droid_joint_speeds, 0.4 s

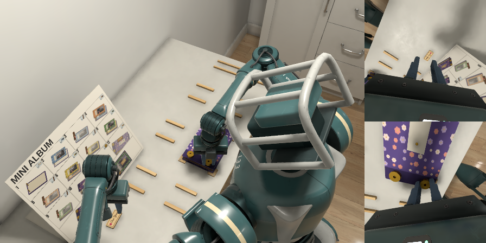R joints 89 25 -101 125 -97 81 -35, 305 -47 43, 0 1 -100, -70 -71 -1, 22. L joints 115 81 -99 126 -77 101 0, 328 332 184, -1 0 -100, 73 68 0, 30. Torso joints 330. Base. Camera -154 524 1149, 46 -44 -77, -70 -71 0

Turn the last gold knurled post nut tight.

[-0.07, 0.00, 0.04, -0.01, -0.04, 0.06, 1.97, 1.00, -0.01, 0.01, -0.01, 0.01, -0.02, -0.02, 0.00, 0.73, 0.008, 0.000, 0.000, 0.000]
